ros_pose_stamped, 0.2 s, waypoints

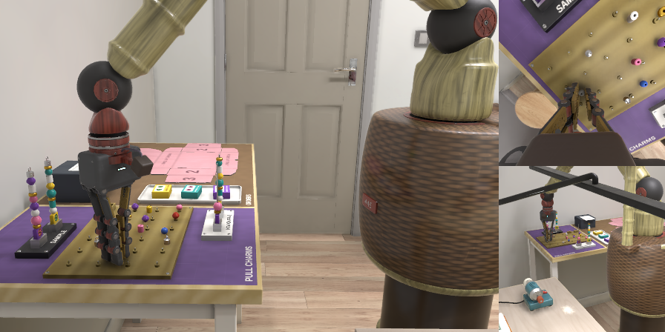R 726 89 22, 0 0 -100, -74 -67 0, 12. Base. Camera 661 808 368, -22 -94 -27, -97 22 1
pose: {position: {x: 0.7261, y: 0.0894, z: 0.0216}, orientation: {x: 0.915, y: -0.403, z: 0.000, w: 0.001}}
gripper: {position: 0.0116}
base: {forward: 0.0000, left: 0.0000, turn_left: 0.000}

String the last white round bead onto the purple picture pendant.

pose: {position: {x: 0.7256, y: 0.0891, z: 0.0300}, orientation: {x: 0.917, y: -0.399, z: -0.001, w: -0.001}}
gripper: {position: 0.0088}
base: {forward: 0.0002, left: 0.0001, turn_left: 0.000}
